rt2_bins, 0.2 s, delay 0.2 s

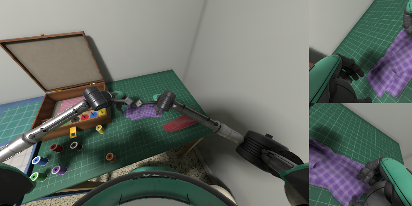R 447 -12 60, -1 3 -100, 99 12 0, 45, tips 15 17 125, 21 77 125, 4 77 125, -12 78 121, -28 79 110. L 430 167 98, 0 -1 -100, -100 9 -1, 45, tips 15 -17 124, 21 -77 125, 4 -77 125, -12 -77 121, -28 -79 109. Base. Head 0 48. Camera 108 0 550, 61 0 -79, 0 -100 0

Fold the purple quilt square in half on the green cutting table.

0 130 131 119 126 130 119 135 128 128 128 128 128 128 128 128 128 128 128 128 128 128 128 128 128 128 128 128 128 137 128 128 128 128 128 128 128 128 128 128 128 128 128 128 128 128 128 128 128 128
